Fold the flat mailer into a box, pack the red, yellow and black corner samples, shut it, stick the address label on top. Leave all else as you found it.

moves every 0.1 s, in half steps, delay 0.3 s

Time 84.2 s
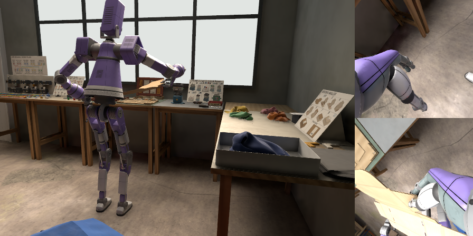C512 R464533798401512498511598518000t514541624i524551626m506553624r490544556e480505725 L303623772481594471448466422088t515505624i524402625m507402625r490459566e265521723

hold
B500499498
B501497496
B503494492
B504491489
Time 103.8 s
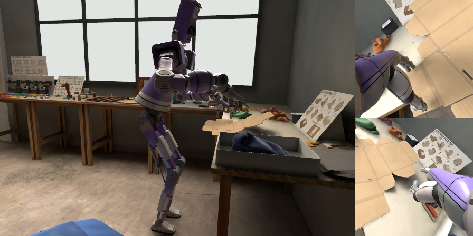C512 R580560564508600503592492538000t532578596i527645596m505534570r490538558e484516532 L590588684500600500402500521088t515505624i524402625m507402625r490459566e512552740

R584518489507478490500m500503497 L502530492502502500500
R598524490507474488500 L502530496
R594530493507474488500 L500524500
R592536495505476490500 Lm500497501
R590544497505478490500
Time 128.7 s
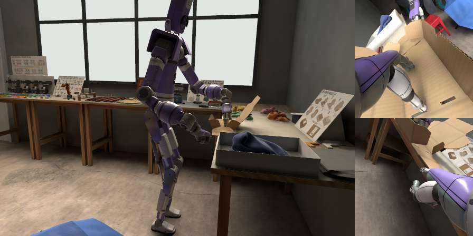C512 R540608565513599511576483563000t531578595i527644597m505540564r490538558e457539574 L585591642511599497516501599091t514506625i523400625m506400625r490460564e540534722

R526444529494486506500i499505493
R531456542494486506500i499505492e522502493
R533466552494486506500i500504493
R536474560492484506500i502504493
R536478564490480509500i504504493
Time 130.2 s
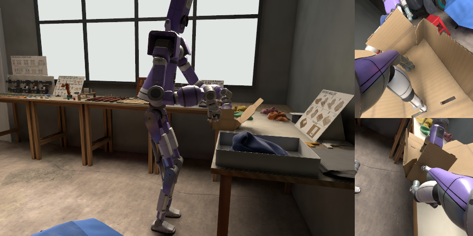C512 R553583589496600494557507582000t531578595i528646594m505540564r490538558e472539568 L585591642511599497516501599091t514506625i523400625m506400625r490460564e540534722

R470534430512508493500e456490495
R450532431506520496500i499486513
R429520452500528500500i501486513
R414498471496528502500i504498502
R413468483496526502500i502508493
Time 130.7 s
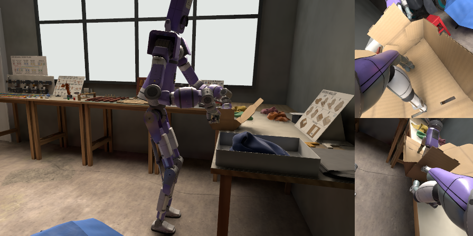C512 R550585580503600504560495580000t531578595i523643598m505540564r490538558e463537567 L585591642511599497516501599091t514506625i523400625m506400625r490460564e540534722

R425442492496522502500i501510490
R450442497498516500500i500507493e437474518
R478470497
R494494498500502502500
R502500498
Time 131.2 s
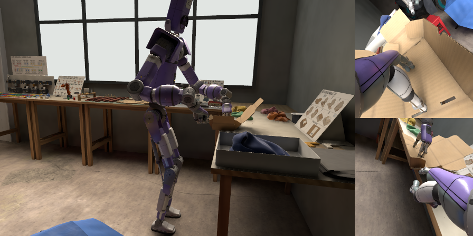C512 R530579575503600502576496565000t531578595i527641599m505540564r490538558e440529571 L585591642511599497516501599091t514506625i523400625m506400625r490460564e540534722

hold
hold
hold
hold
R500502500
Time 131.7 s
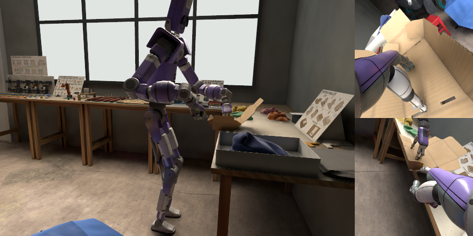C512 R528577575503600502577497563000t531578595i527643597m505540564r490538558e439529572 L585591642511599497516501599091t514506625i523400625m506400625r490460564e540534722

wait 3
L502500500500500500500
hold
Li501500500
hold
hold
R508460508496492500500t496479518i499479518m500499521r500502507 Lr500500501
R519418517494484500500t488436529i498448528m500528556 Lt500501499i500499500m500499500
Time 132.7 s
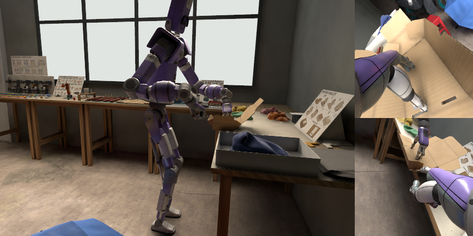C512 R528577575503600502577497563000t531578595i527643597m505540564r490538558e439529572 L585591642511599497516501599091t515506625i524400625m506400625r490460564e540534722

R533398524494478500500t486433524i498456522m501549556 Lt500503499i500497500m500498500r500500501
R544406529496474500500t488447511i498476509m501549534r500501502 Li500497500m500497500r500500501
R564420534496472500500t493468501i499501502m501533507e600498436 Lt500503500
R578440537498470498500m501519500e621502447
R590456537498472498500t499491499m500511500e632504460
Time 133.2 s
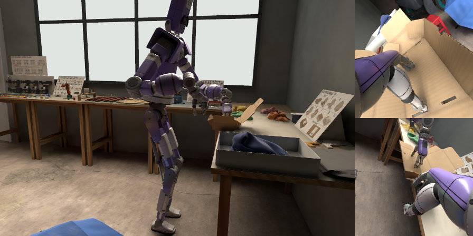C512 R535559579503600498568499574062t518511625i525596625m506581625r490540565e448526560 L585591642511599497516501599096t515508624i524397625m506398625r490460565e540534722

R596466538500474498500e635504478
R599472544500474496500e634508500
R593482555500476494500e623510519 L500498502
R582496567500478494500e606514534 L499486510502500502500
R573508582500480494500e595518547 L501466522
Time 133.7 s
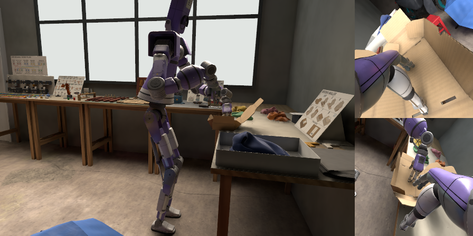C512 R557547589505600497547501588092t515493625i524601626m506600625r490540566e481527552 L585591642511599497516501599096t515510624i524397625m506397625r490460566e540534722

R561520591500484496500 L508450536502498500500
R554530593500486496500 L511450549504496502500
R543544586500490496500 L516454569508496502500
R533564576500494496500 L521464587512496503500
R519588559 L524470599516496505500
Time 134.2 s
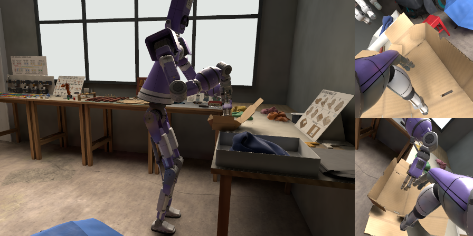C512 R575550609508600497532500595092t515493625i524601626m506600625r490540566e504531563 L587582649511599499515499599096t515510624i524397625m506397625r490460566e541531729

R508598536 L526476597518496505500
R501602518 L532478596518498505500
R500596508 L538480594518498505500
R500588502500500498500 L546480594518498505500
R498576500 L549484589518498503500
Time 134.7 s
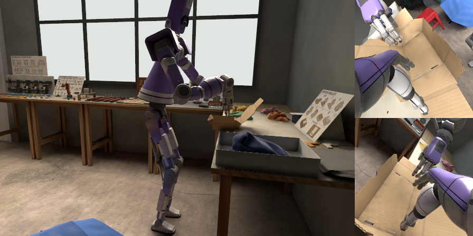C512 R581571622509600497529500596092t515493625i524601626m506600625r490540566e505537573 L593574673508599513512487598096t515510624i524397625m506397625r490460566e543522741

R498568498e487512519 L557484589520498503500
R500554500 L557488579518500503500
R500540500 L539492552512500503500
R500528498 L513498519506500502500
R498520498m500501500
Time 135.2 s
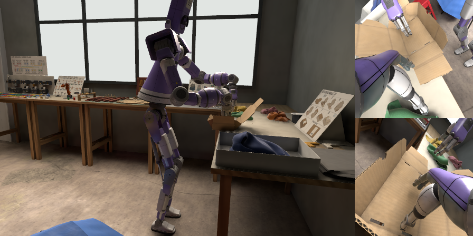C512 R581590622510599497529500596092t515493625i524601626m506600625r490540566e502540578 L606570696504596528511472595096t515510624i524397625m506397625r490460566e548514744

hold
R498518498
Rm500502501
Ri499500499
Rt501501499
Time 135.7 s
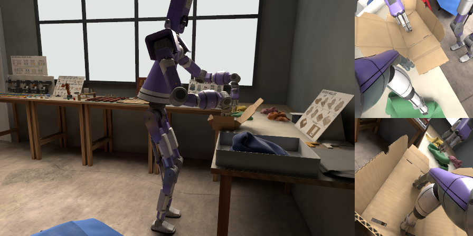C512 R581591623511599498529498596092t515493624i524600626m506599625r490540566e502540578 L607570699504595531511469594096t515510624i524397625m506397625r490460566e549513743

hold
Ri499499500m500503501
L506500500
Rt501503501m499503501
Ri500499501m499503501
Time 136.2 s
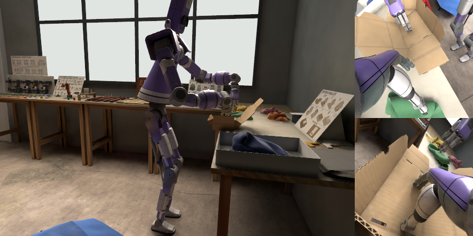C512 R581591623511599498529498596093t515492623i523601625m507599625r490540566e502540578 L607570699504595531511469594096t515510624i524397625m506397625r490460566e549514743

hold
Rt501504502m499504501
hold
Ri501499500 Lt518493500i499490496m498515500r500502493
Lt517483502i499492497m498518501
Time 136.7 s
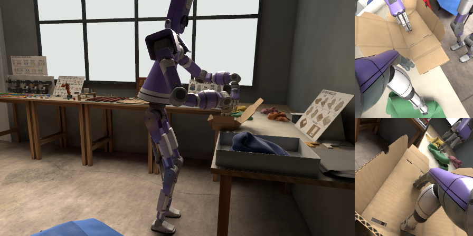C512 R581591623511599498529498596093t515492624i523600625m507600625r490540566e502540578 L608570699504595531511469594096t515510624i524397625m506397625r490460566e550513743

Lt511468503i500492497m497512503r500502495
Rm499505501 Lt502459501i501493496m499518497r500501498
Lt501452493i501493496m500518496
Rt501503500i501499500 Lt501457486i501493496m502518496
Lt501468483i501492496m501516494
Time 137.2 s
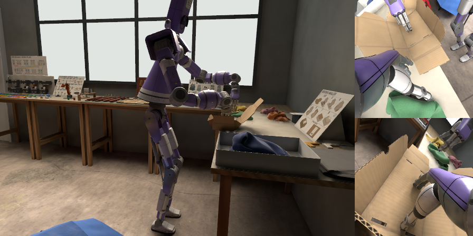C512 R581591623512599498529498596092t515493625i523600625m507600625r490540566e502540578 L608570699504595531511469594060t531478627i523388622m503417626r490462559e550514743

Lt500480484m501516493
Ri501499501 Lt500486485i501493496m500515492
Rt501504501m498505501 Lt499490486i501493495m500514490
Li501493495m500513489
Rm498506500 Li500493495m501512489
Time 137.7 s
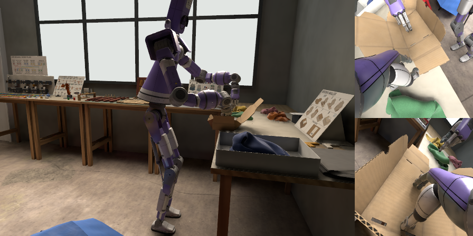C512 R581591623512599498529498596093t515493624i524600625m507600625r490540566e502540578 L608570699504595531511469594000t532428605i525379617m505446616r490462558e550513743

Li500493495m500511488
Rt502504501 L528508496500502500500i500493495m500509488
Ri500499500 L570524492500504500500i501494495m500508487
Rt501505501m500500501 L593544487500504500500i501494494m500507487
Rm501498500 L585564483500504500500i501494494m500504489
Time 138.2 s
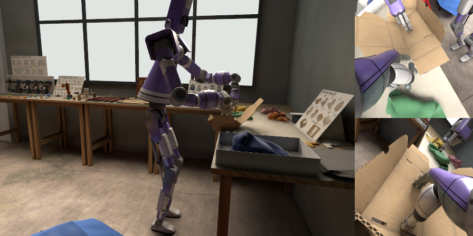C512 R581591622511599498529499596095t515493624i524600626m505605625r490540566e502540578 L609570699504595531512469594000t531422596i525370611m505466597r490462558e550514742

Rm501496500 L555576479i501494494m500501492
Ri499499500m501495500 L522574471i501494494m500499494
Rt501505502m501495500 L494558468i501494494m500498495
L474542467i500494494m500498495
Rm501496500 L457516478i500494494m500498495
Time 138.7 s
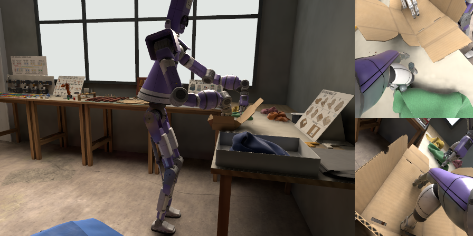C512 R581591622511599498529499596094t515493624i524601625m506603625r490540566e502540578 L625585694504595530514470594000t531422596i526365606m505472580r490462558e563513719

Ri499499500 L446486497i500494494m500497496
L436470508496496500500i501495494m500497496
L428474506494492500500i501495493m500497496
Rm501498501 L424486494492488502500i502495493m500497496
Rt501505501 L427494480492482502500i503495493m500497496
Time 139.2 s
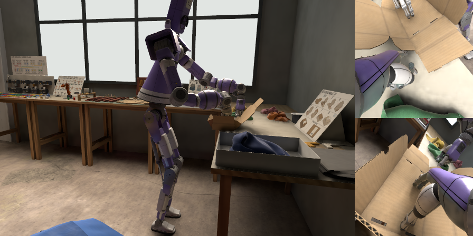C512 R581591623511599498529498596092t515493625i524600625m506600625r490540566e502540578 L614587690505595530513470594000t531422596i526358599m505467572r490462558e554519729

Rt501505500 L436502464490480503500i504495493m500497496
L449508447490480501500i504496493m500496496
L466514434490480501500i504496493
Ri498499501m500498501 L488516427494480500500i502496493
L503512442498486500500i499496493
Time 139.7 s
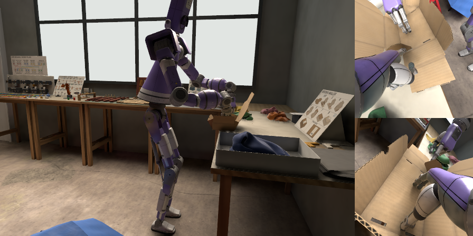C512 R581591623511599498529499596093t515492624i524600625m507600625r490540566e502540578 L596585684500597524498476597000t531422596i529352591m505462565r490462558e542524740

L504506468498492500500i496496494
L495500512i494497495e495492518
Rt502507502 L481496559496500500500i494499498
L469496592494500500500i496502504
L458498601492498500500i500504507
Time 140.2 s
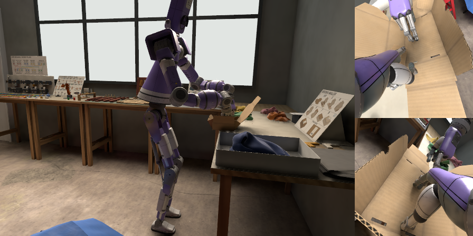C512 R581591623511599498529498596093t515492624i523600626m506600625r490540566e502540578 L594587673498598520488480597002t531422596i526349586m505460564r490462558e541527736

Ri500499500 L450502601492492498500i503505506
L444506601492484498500i504504506
L435512590492480498500i503501501
L424516567492480498500
Rt501508502 L414522543492484498500
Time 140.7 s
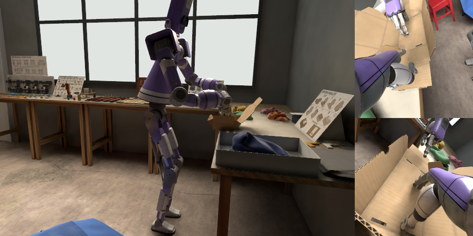C512 R581591623511599498529499596093t515493624i523600626m506600625r490540566e502540578 L583587698498599514482486597000t531422596i526356596m505460564r490462558e526517758

L411530527494488500500i500498497
L424530510496490500500
L443524491496494500500i500497496
L466512472
L487502457
